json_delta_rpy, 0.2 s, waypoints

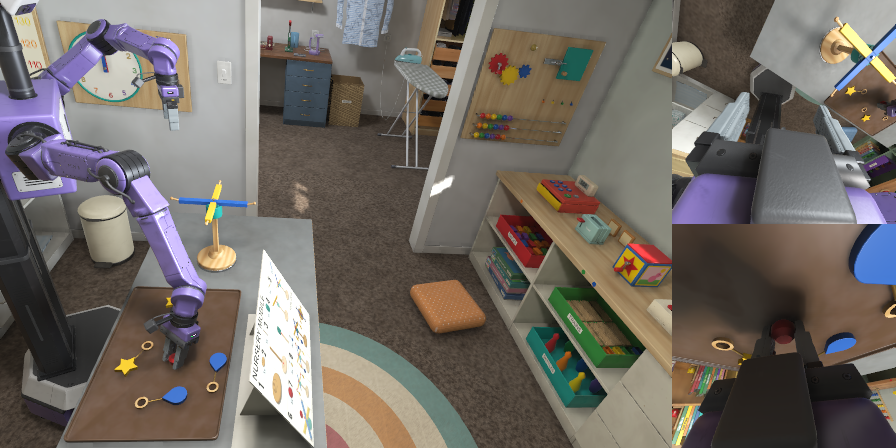R 275 -655 20, -30 -16 -94, 47 -88 -1, 31. L 420 -48 452, 0 0 -100, 0 -100 0, 94. Base. Camera 230 -1433 992, 45 70 -56, 88 -47 12

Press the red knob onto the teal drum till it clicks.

{"right": {"position": {"x": -0.7, "y": -0.4, "z": 0.5}, "grip": 0.01}, "left": {"position": {"x": -0.6, "y": -0.6, "z": 0.4}, "rotation": {"roll": 0.1, "pitch": -0.1, "yaw": 0.0}}}
